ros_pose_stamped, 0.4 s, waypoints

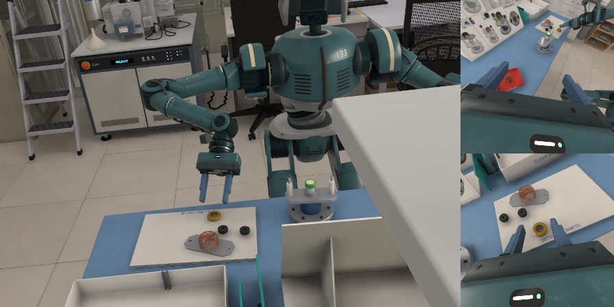R 503 -374 58, 76 -24 -60, -30 -95 -1, 51. L 463 206 205, 32 -83 -46, -94 -34 -4, 110. Camera 1476 -317 719, -88 0 -48, 6 99 -10
right_pose: {position: {x: 0.5028, y: -0.3744, z: 0.0585}, orientation: {x: 0.884, y: -0.138, z: 0.442, w: 0.066}}
right_gripper: {position: 0.0511}
left_pose: {position: {x: 0.4634, y: 0.2062, z: 0.2050}, orientation: {x: 0.695, y: -0.498, z: 0.433, w: 0.284}}
left_gripper: {position: 0.1100}

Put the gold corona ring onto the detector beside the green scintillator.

right_pose: {position: {x: 0.5176, y: -0.3791, z: 0.0263}, orientation: {x: 0.881, y: -0.140, z: 0.445, w: 0.070}}
left_pose: {position: {x: 0.4632, y: 0.2061, z: 0.2052}, orientation: {x: 0.695, y: -0.498, z: 0.433, w: 0.284}}
